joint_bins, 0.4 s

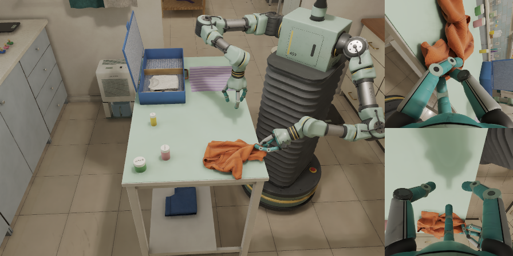R joints 98 37 -103 118 -118 96 126, 437 -150 946, 0 1 -100, -26 97 1, 59, tips 0 -38 147, 33 19 147, -33 19 147. L joints 37 40 -55 109 -151 43 12, 572 79 874, 62 -61 -48, 44 -23 87, 26, tips 0 -14 139, 3 22 139, 26 -5 132. Torso joints 375. Base. Camera 1491 516 1855, -56 -50 -66, -67 75 -1

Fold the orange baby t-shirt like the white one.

128 128 128 128 128 128 128 107 128 128 128 128 128 128 128 128 128 128 128 128 128 128 128 128 93 128 128 128 128 128 128 128 128 128 128 128 128 128
